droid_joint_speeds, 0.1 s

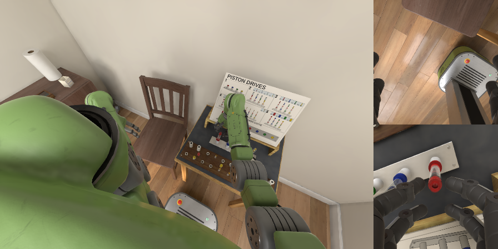R joints -26 30 16 55 135 127 90, 565 40 121, 0 0 -100, 32 95 0, 22, tips 19 -19 147, 18 19 146, -18 19 146, -18 -19 146. L joints 60 -35 84 62 57 -144 117, 259 504 185, 0 0 -100, 51 -86 0, 126, tips 18 74 147, 18 -74 147, -18 -74 147, -18 74 147. Torso joints 764. Base. Camera 95 35 830, 49 26 -84, 47 -88 0

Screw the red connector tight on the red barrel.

[-0.07, 0.01, 0.15, -0.25, 0.04, -0.09, -2.06, 0.82, 0.000, 0.000, 0.000, 0.000, 0.000, 0.000, 0.000, 0.000, 0.000, 0.000, 0.000, 0.000, 0.00, 0.00, 0.00, 0.00, 0.00, 0.00, 0.00, 0.00, 0.000, 0.000, 0.000, 0.000, 0.000, 0.000, 0.000, 0.000, 0.000, 0.000, 0.000, 0.000, 0.000, 0.000, 0.000, 0.00]
